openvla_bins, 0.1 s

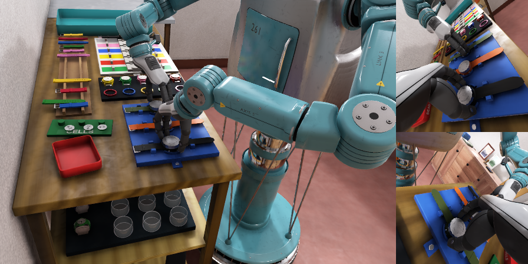R -120 -85 900, -11 81 58, 66 49 -57, 52, tips 15 13 124, 24 80 125, 6 81 125. L -63 20 765, -11 82 57, 66 48 -57, 52, tips 15 -13 124, 23 -80 126, 6 -81 126. Base. Camera 1297, 11 -81 -57

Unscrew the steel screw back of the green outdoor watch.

128 128 128 123 161 151 139 128 128 128 128 128 128 128 128 128 128 129 127 123 160 151 140 128 128 128 128 128 128 128 128 128 128 128 128
